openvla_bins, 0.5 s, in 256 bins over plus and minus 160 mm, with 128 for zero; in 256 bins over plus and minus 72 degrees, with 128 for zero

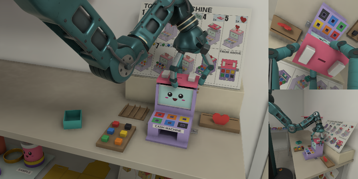R 161 -33 795, -3 91 42, -95 -15 26, 82, tips 0 -44 152, 45 26 153, -45 26 153. Base. Camera 456, 3 -91 -42

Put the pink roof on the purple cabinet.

128 132 130 128 128 128 147 128 124 129 142 135 130 114 135 130 128 128 128
